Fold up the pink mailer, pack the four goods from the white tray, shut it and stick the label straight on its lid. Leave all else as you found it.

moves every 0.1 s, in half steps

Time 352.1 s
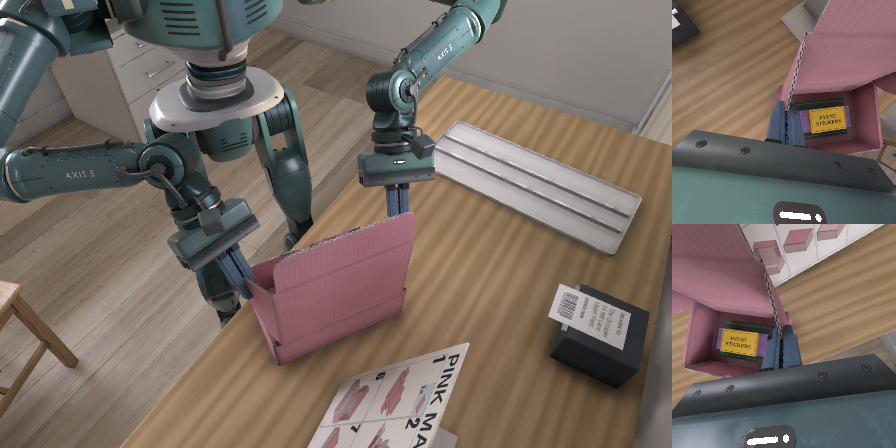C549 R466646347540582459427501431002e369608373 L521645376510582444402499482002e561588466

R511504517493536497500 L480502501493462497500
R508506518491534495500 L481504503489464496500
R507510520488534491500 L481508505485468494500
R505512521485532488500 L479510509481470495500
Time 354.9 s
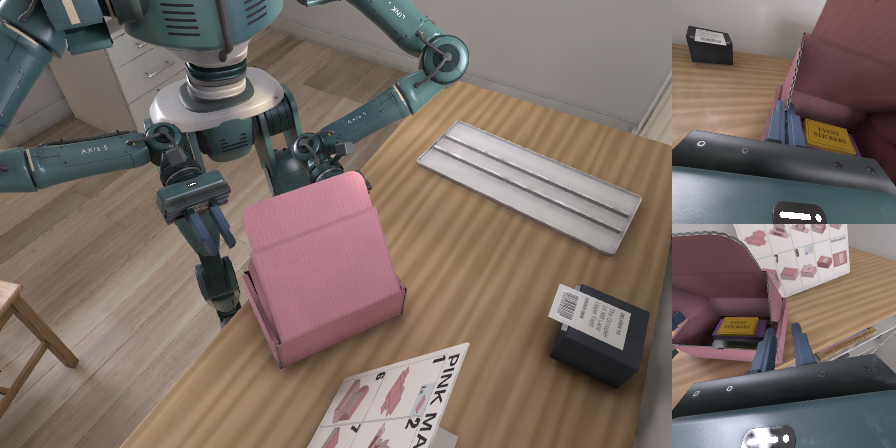C549 R450651372553538424423483438022e355616383 L510660386548520415413495450002e547615456

R484470485506476528500
R490466481506478528505
R497464475506478528500
R503460471506476528500e487428484
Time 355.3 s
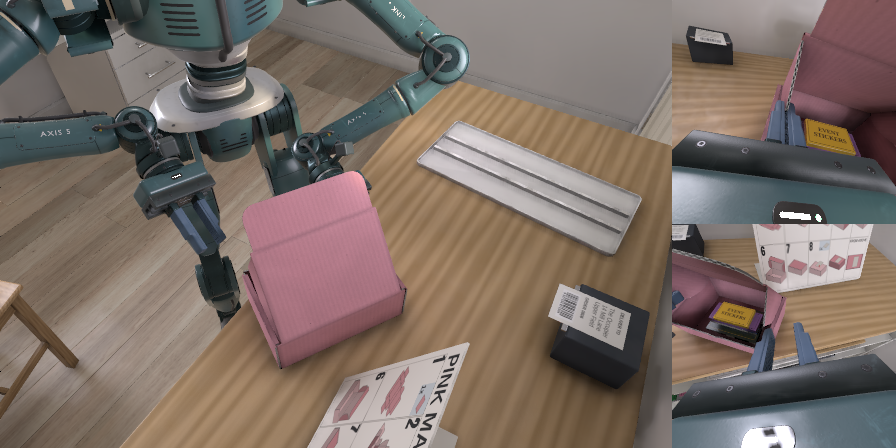C549 R448643367555554436441471425027e348602380 L510660386548520415413495450002e547615456

R505460470506476528500
R505460470506476528506
R503460469506476528500
R503458469506478528500
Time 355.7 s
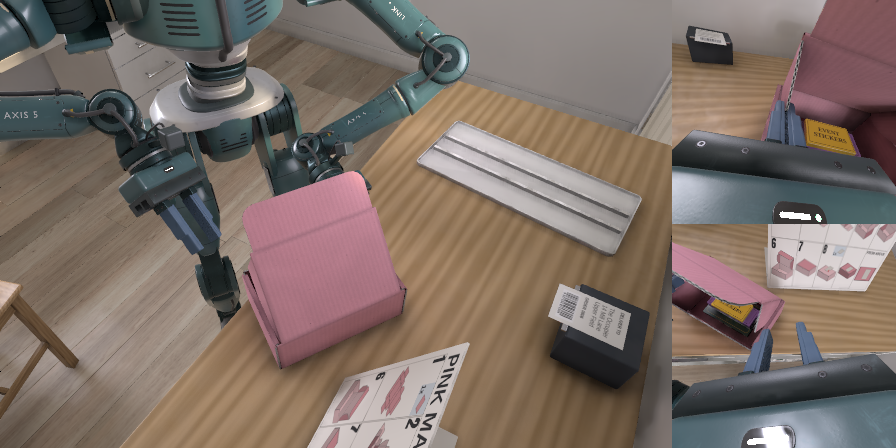C549 R449633360552568449462465414033e347587377 L510660386548520415413495450002e547615456

R505458470506478528500
R506460472506476528508
R511464478506476528500
R519468484506476528506 L500498500
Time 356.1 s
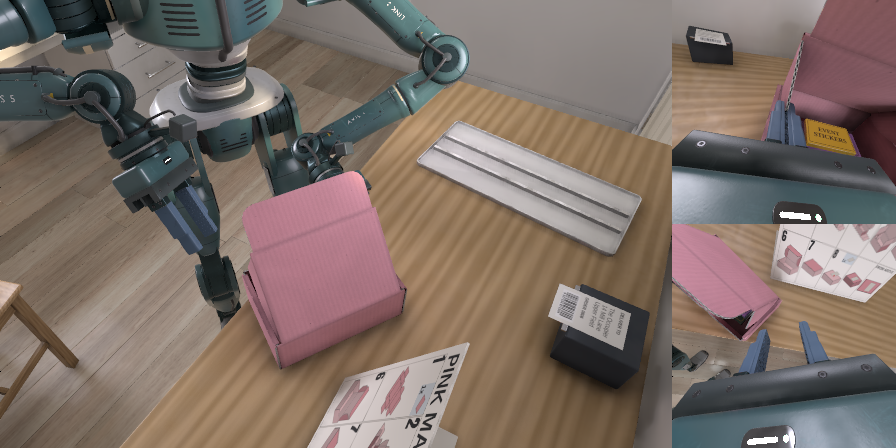C549 R452624354545581461486463408046e351578374 L510660386548520415413495450002e547615456

R529476496505476530500
R540484507505476530508
R551490518506478528500e587466474
R561494526506478528507
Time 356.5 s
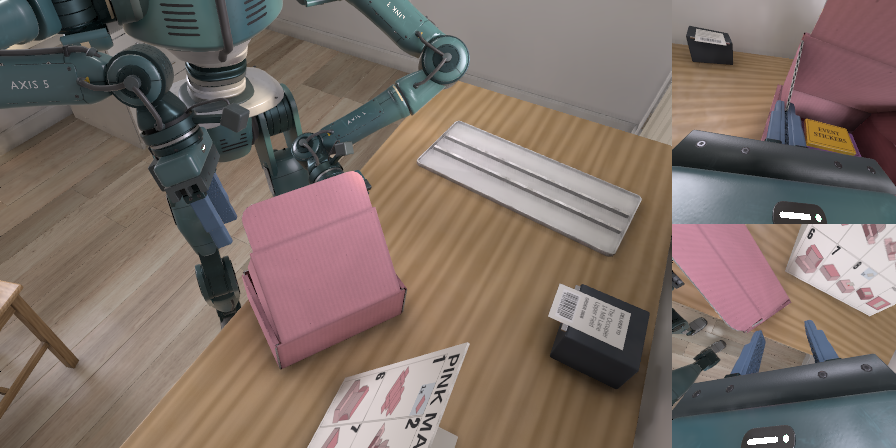C549 R462621357531591472511468406060e367571369 L510660386548520415413495450002e547615456

R563496531506478528500
R565498532506478528508
R572504530504476527500
R578514531505478526500
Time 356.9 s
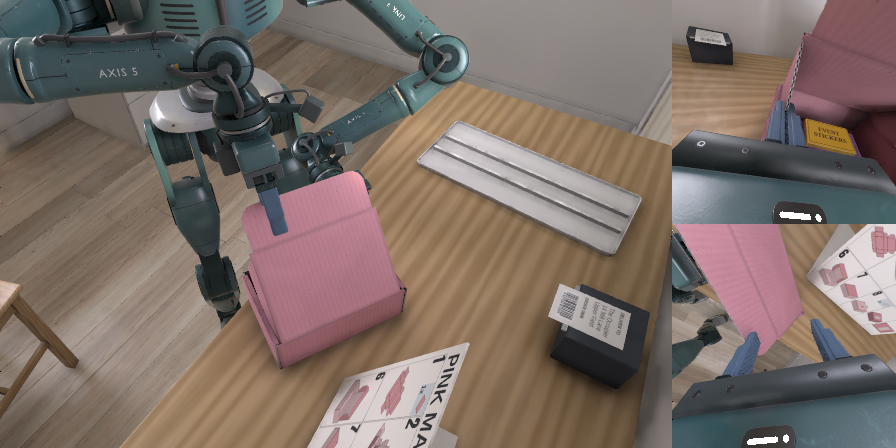C549 R477621364515597481534477409070e391567367 L510660386548520415413495450002e547615456

R583530528505484521500e618504516
R580542527502488511500e602512520
R542544529500494504500
R503542531
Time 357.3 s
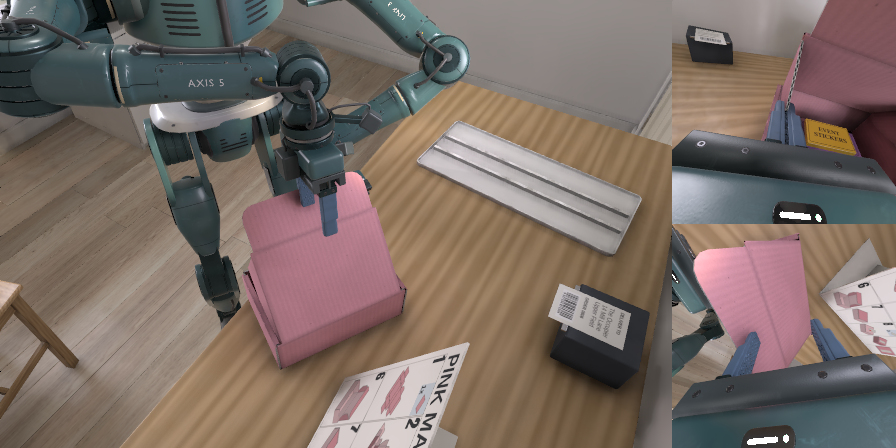C549 R490630370507598484543482411070e412569370 L510660386548520415413495450002e547615456

R487544527
R488552521
R493558512
R499558502
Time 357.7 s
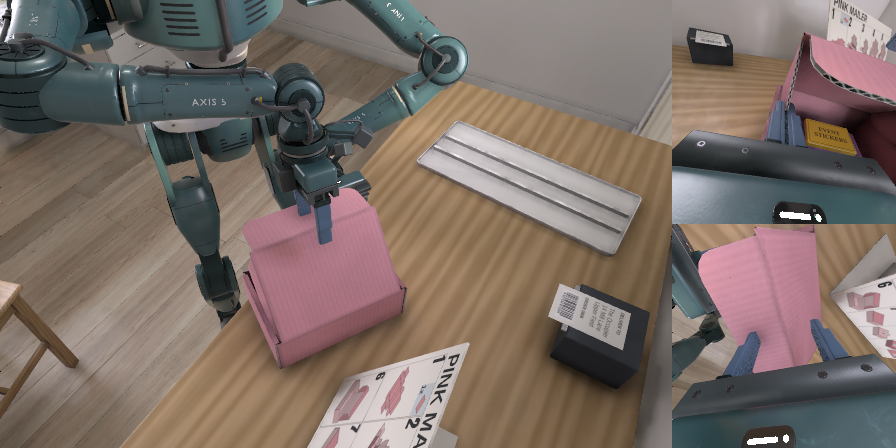C549 R489640373508598484542482411070e411574369 L510661386548519414413495450002e547615456

R504556491
R509552478
R516544465
R517532462498500499489
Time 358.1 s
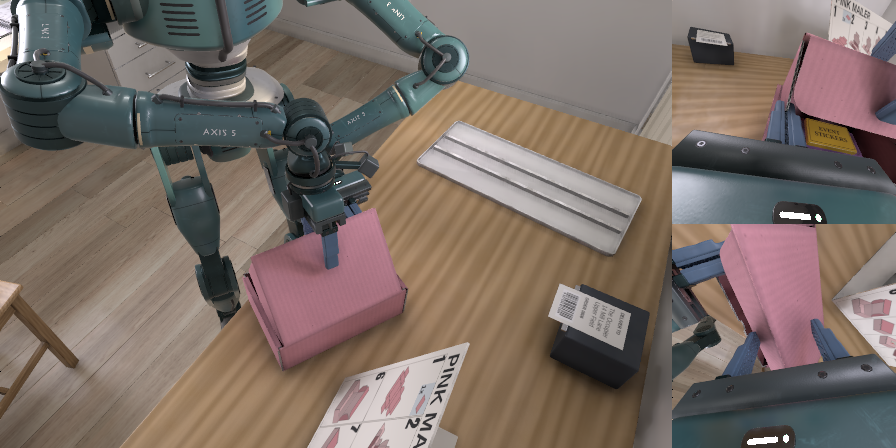C549 R491649368507599485543483411071e413580370 L511660386549520415414496449002e547615456

R505514483e504500501
R490502509498502499478
R485496522
R486496525
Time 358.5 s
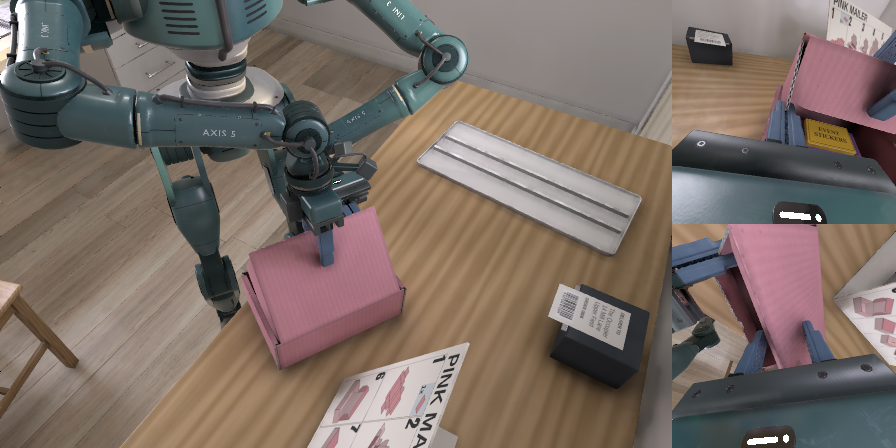C549 R490649370508598483542482411050e413579370 L510660386548519414413495451002e547615456

R490498520
hold
R497502507
hold
L505500498501496498514
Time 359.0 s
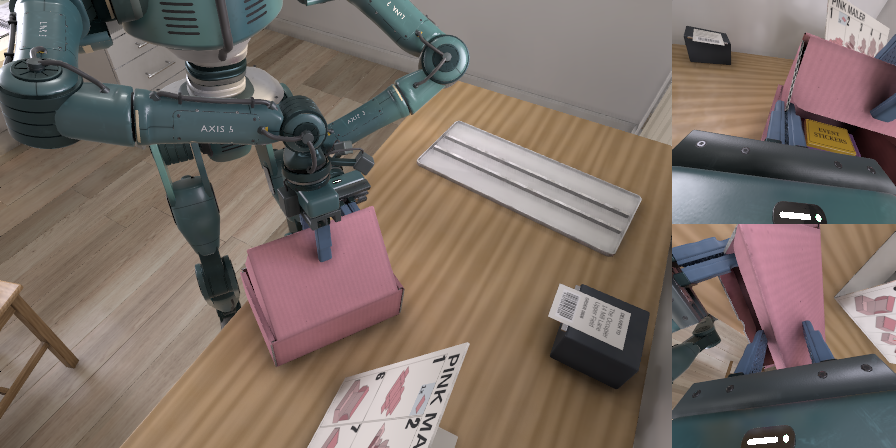C549 R489649371508598483542481411049e413579370 L510660386547519414413495451002e547615456

L504500500
L499498508501496498518
L477492543502498501500e499520514
L465486572503500503500e504538545
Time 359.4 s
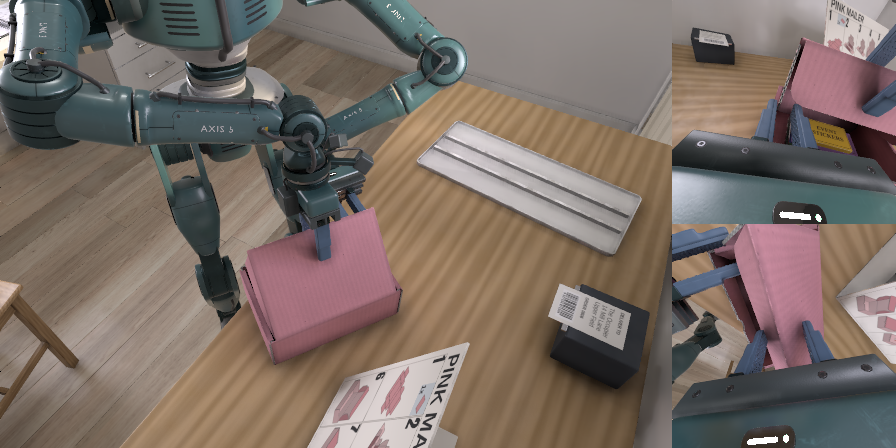C549 R489649372508598483542482411049e413579370 L506659392548520414413495450020e547616457

L493482568512506509500e530514567
L527480547521510517500
L547482529524514522500
L552484516525514525500
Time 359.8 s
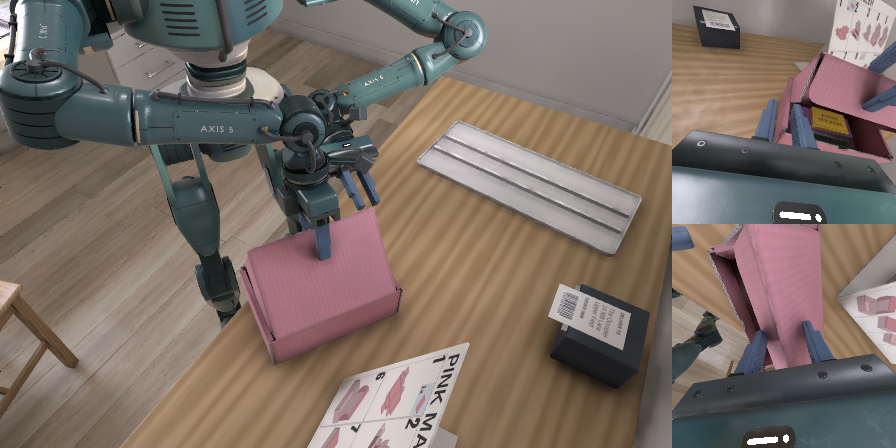C549 R489649372508598484542482411049e412579370 L513654402537539415411490456020e557611473

L551490501525514525500
L549496485525514523496
L548506461525514523500e523432530
L545512440525514525491e511442500
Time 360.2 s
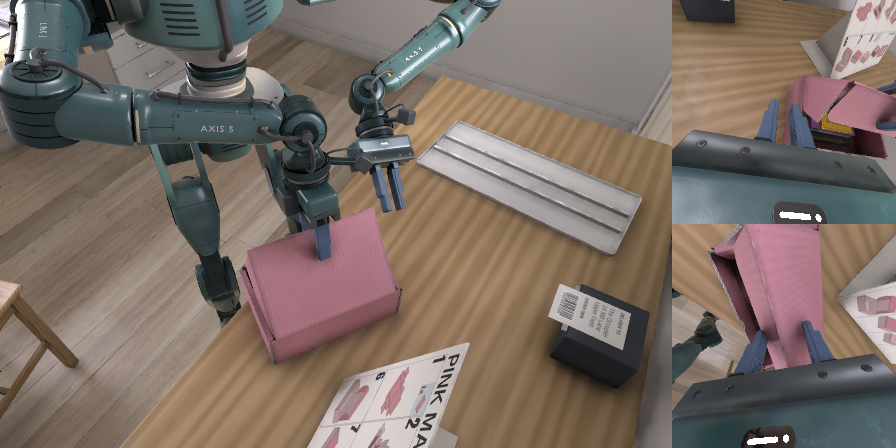C549 R489649372508598484542482411049e412579370 L523654396519559422409481463012e565595485

L542514431525514525500
L540514430525514525500
L536514435524514522500
Re501500498 L534514440522512521500e492442439
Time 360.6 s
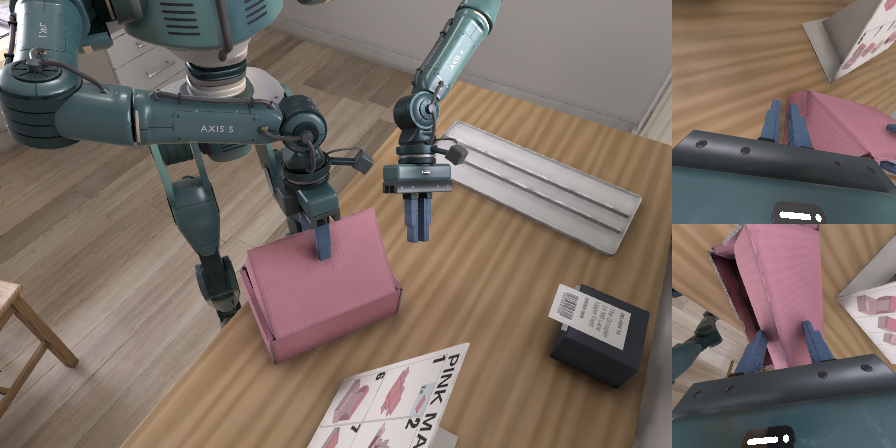C549 R489649372508598484542482411049e412579370 L532658381500574433409472469011e566585479

L529512449521510519495
L528506455516508515500
L525506463514506514500e484482457
L523508462514506514500e487512467
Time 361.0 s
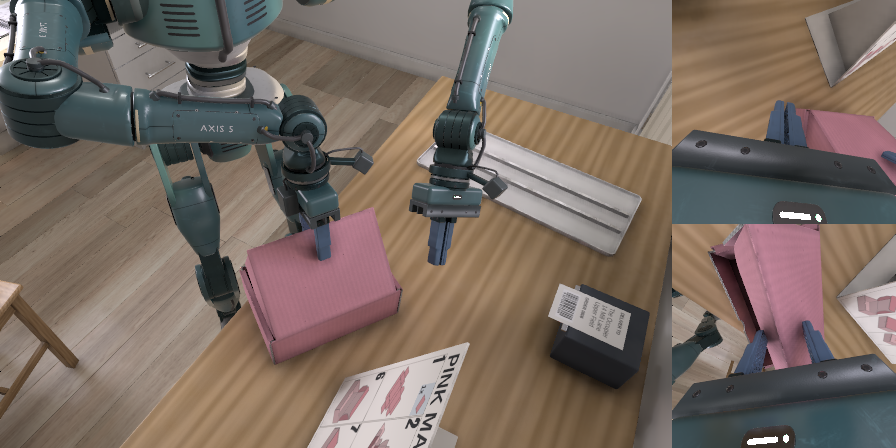C549 R489649372508598484542482411049e412579370 L539659371487581443411465470002e562576466

L513518451518510515500e482550459
L497530437522514519495
L464542439519512518500
L434548449512508513500
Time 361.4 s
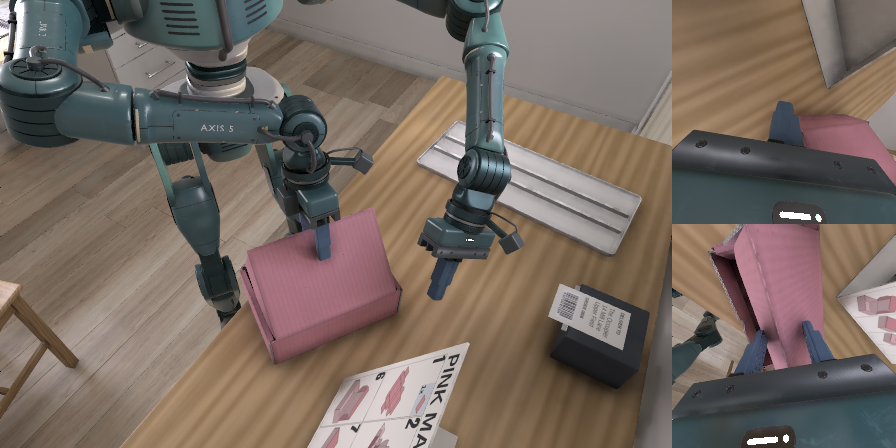C549 R489649372508598484542482411049e412578370 L534667358472585456414457472000e555588453

R497508501496500499500 L428550465509504510500
R494518504491500495500 L434546481508504507500
R492526503490500494500 L453532499
R493528502489500496500 L473520515e504496501
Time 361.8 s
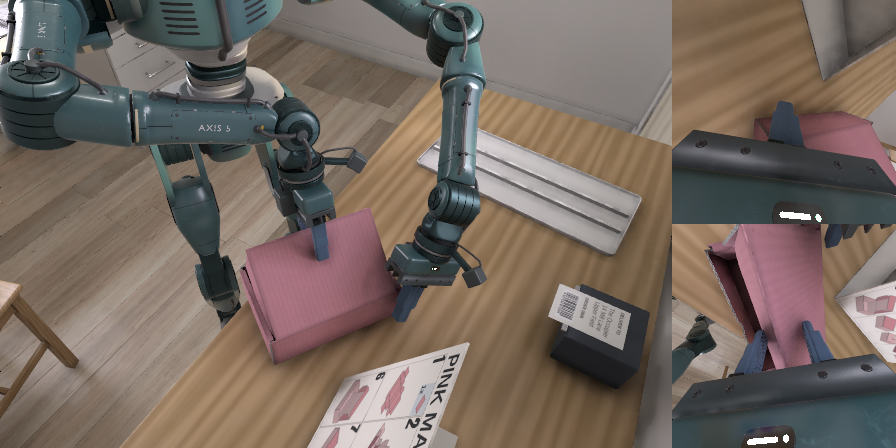C549 R488652373512597477541474413049e411579369 L521675355467586461415455472000e547596444

R494528500489500496500 L490510515
R496528500491500496500 L497504507
R496528500493502497500
R496528500493500497508
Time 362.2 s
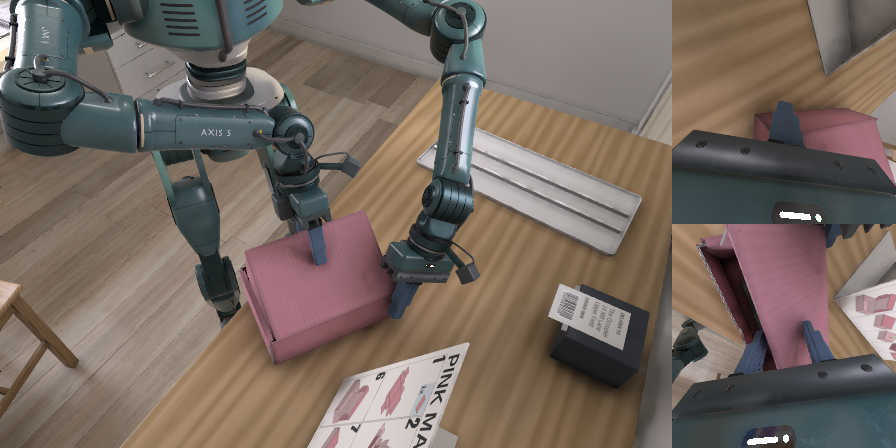C549 R488657374515594470540466415049e411582369 L520676357467586461415455472000e548595445

R497528501
R497530501499500502515
R497530501
R498526499500500500515
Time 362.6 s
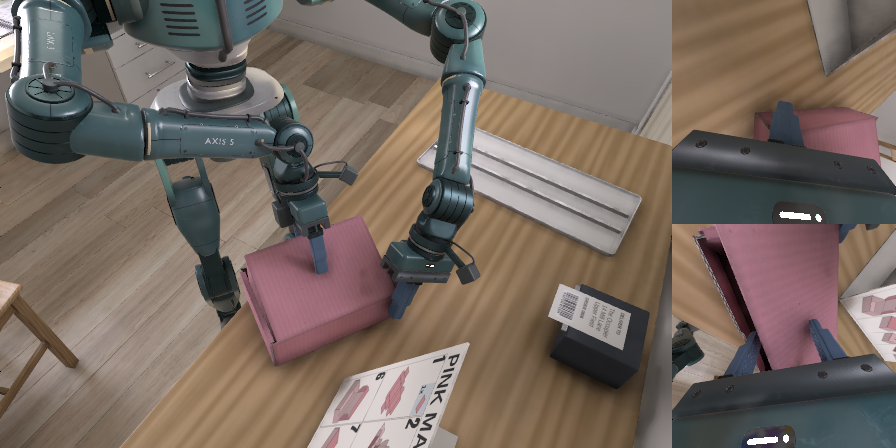C549 R487663375515594469540465415071e412585370 L520676357467586461415455472000e548595445

R495520509513500505500
R492512514527502513514
R490514520532500517500
R489522522533500515500e503516503
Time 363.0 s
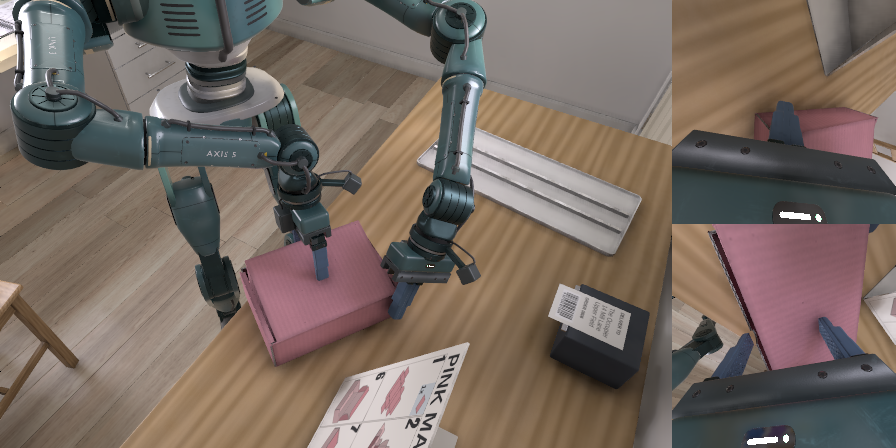C549 R486666378507599486542485411090e412587370 L520676357467586461415455472000e548595445

R490526520529500513500e507518505
R493528512522500511500
R496522509512500507500
hold
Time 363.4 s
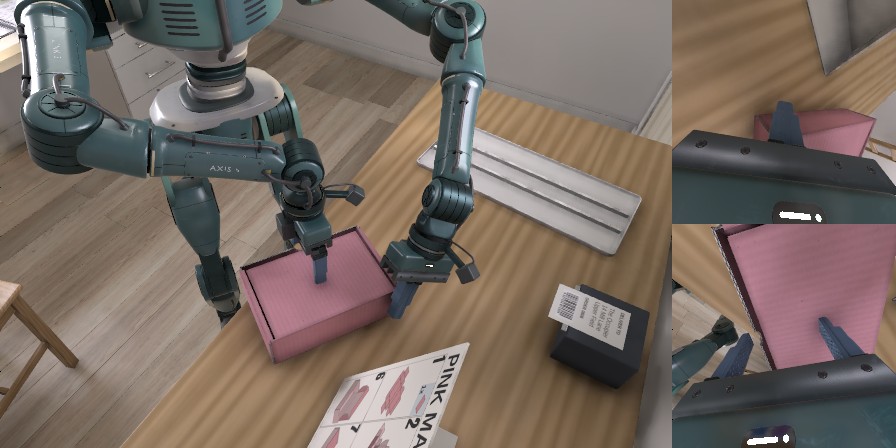C549 R485668380502600497542497409090e413590371 L520676357467586461415455472000e548595445

hold
hold
hold
L503502499
L503502497
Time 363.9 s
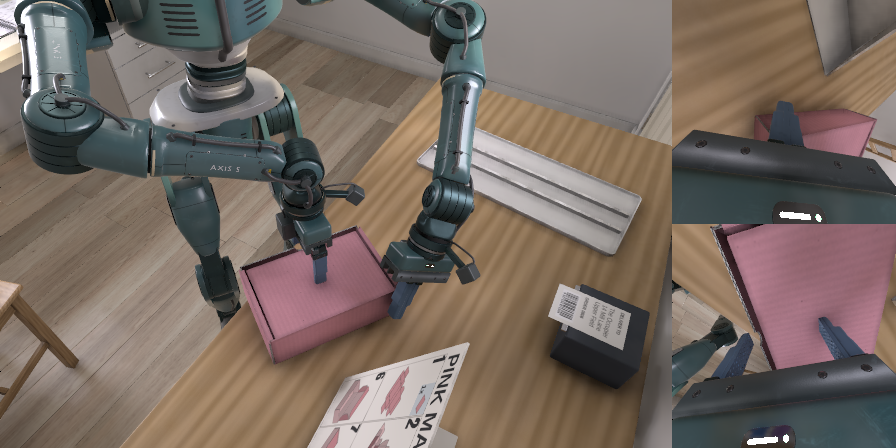C549 R485668380502600496542496409090e413590371 L520676357467586461415455472000e548595445

hold
hold
R494478500507500503494 L505462493501502492500
R491446490507500503480 L507422488501504481500
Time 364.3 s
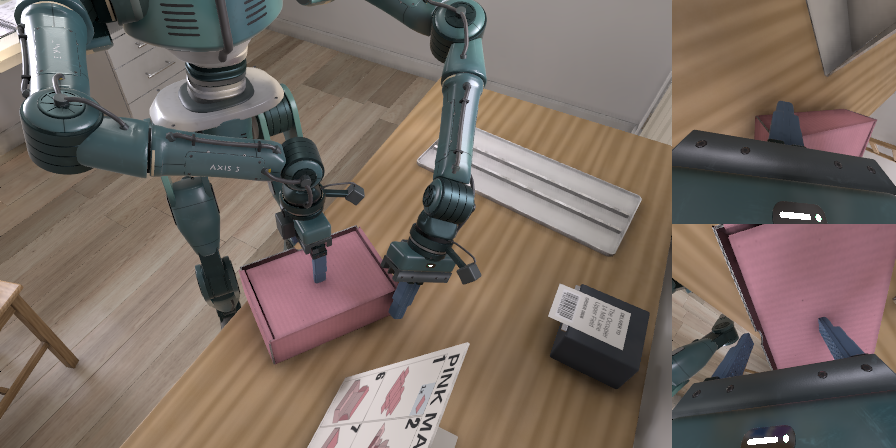C549 R484667380501600498542498409086e413589371 L521673356469587461414457473000e548593445

R489446472 L506410496500506472500e504412489
R484472464504498501479e490492494 L503424508502506467500e499408491
R484488457e483488493 L515448510501506464500e494424493
R484494457502500501481 L531472510501506464514
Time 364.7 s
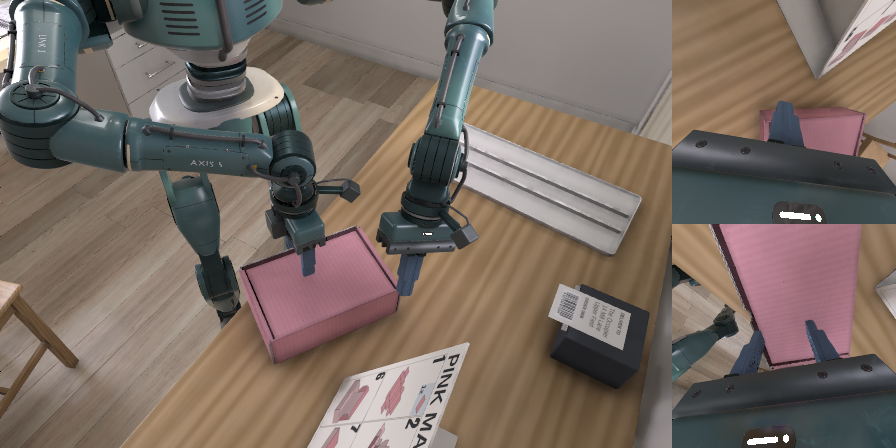C549 R481659373500600500543500410056e409585369 L523657357489592462405479477000e548574443

R483494457 L541490510503508465508
R484494457502500501481 L549496506500508466500e500494500
R484494457 L553502508500506466500e505506504
R486494460500500500481 L553504508503506465505e503508503
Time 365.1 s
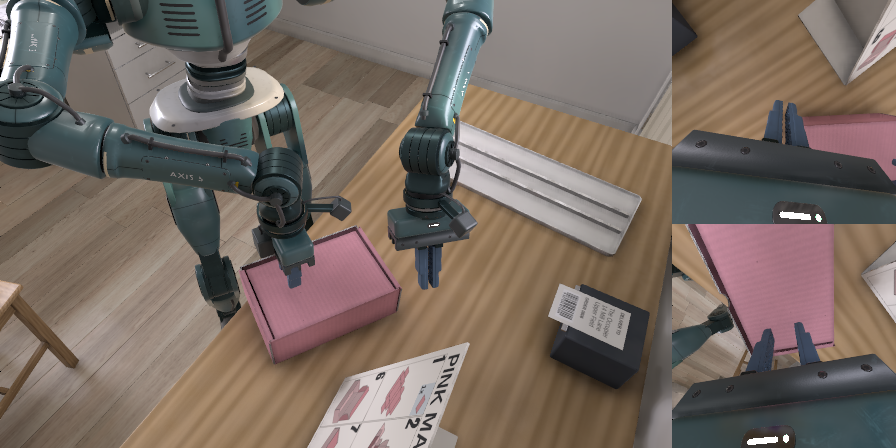C549 R477658363500600501542501409029e405585368 L534656359512592463402505482006e548571443

R484494457 L552502505501506464500e502510501
R483496457502500501480 L552504505501506464500e502512501
R484494459 L553504508501508464500
R485496462 L553502508501508464506e499506497
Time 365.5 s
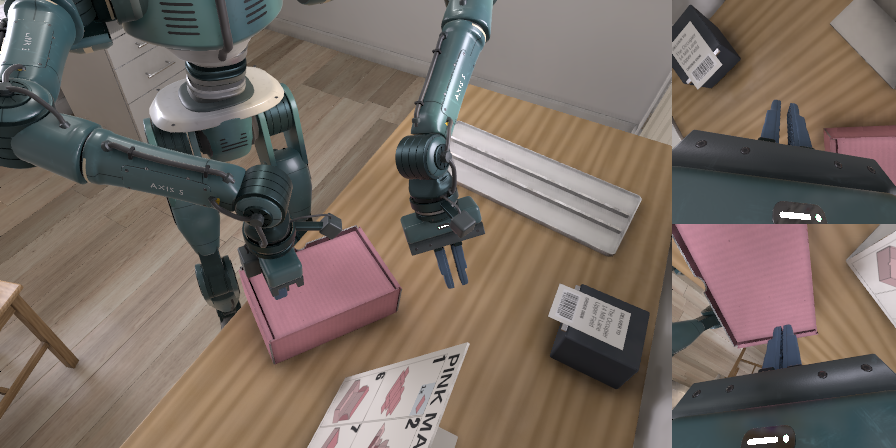C549 R474656354499600502543502410000e403584367 L546656360535586463406532488011e548573443

R491498475 L551500507501506464500e503514503
L549500506500506466500e505520504
L552500505500506466500e504524501
L551500507501506464505e507528505
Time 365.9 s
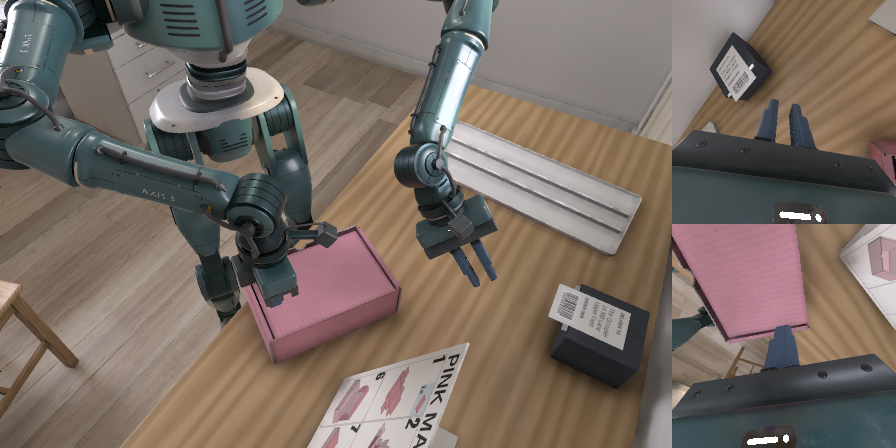C549 R473656351499600502542502409000e402584367 L557656361554574461418556493017e549577444

Re500502500 L551498507501506464500e506528507
L551500507501506464500e505530508
L549500506501508464500
L547498506500508466508e501520503
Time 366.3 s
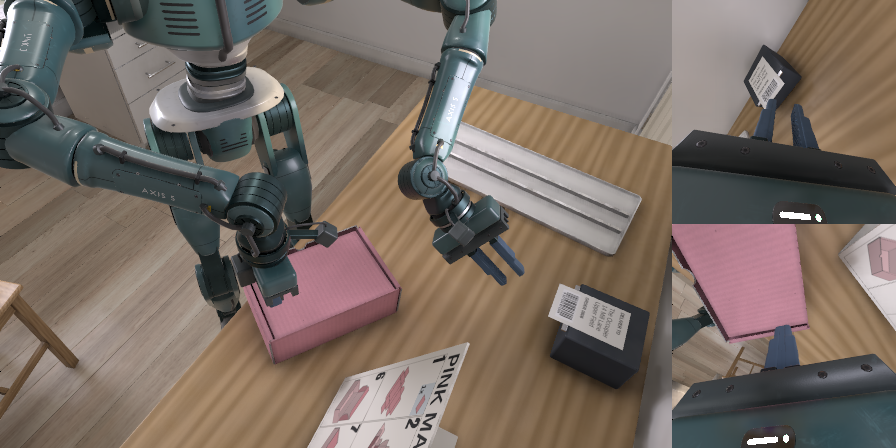C549 R473656351499600502542502409000e402584367 L568656363571557458436577497022e550582445

L547500506500506466500e502532505
L545502505501506464500e502540507
R500498500 L539506505501506464500e496542505
L533514504500508466500e493546502
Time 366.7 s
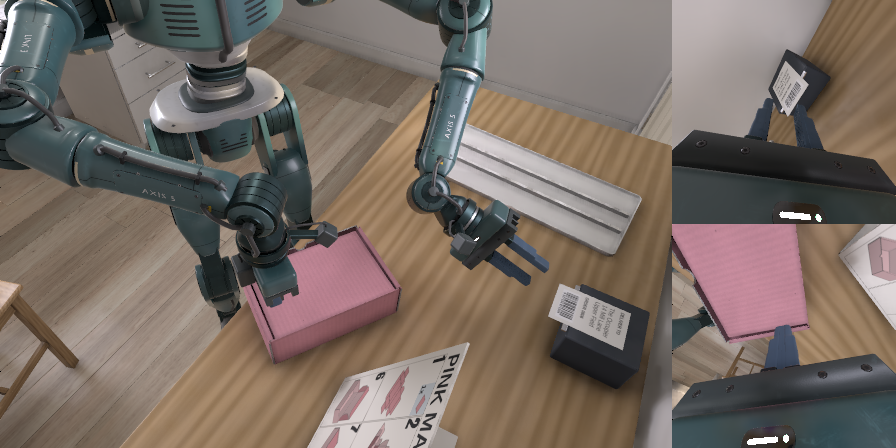C549 R473656351499600502542502409000e402584367 L578656364581537455459591501030e550590446

L523528502500508466500e486558499
L514538501501506464500e474566494
L507542498501508464500e464570488
L503544499500508468500e459574495
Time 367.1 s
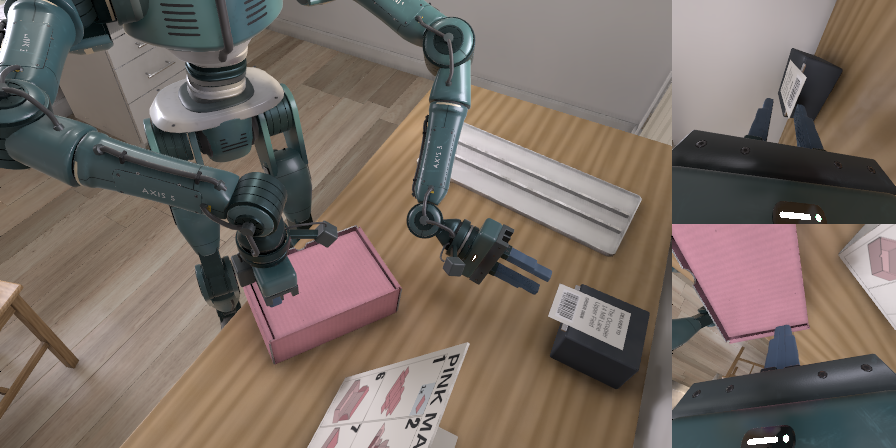C549 R473656351499600502542502409000e402584367 L582664364585514450485599503030e545604445

L500530500499504480500
hold
hold
L499500502
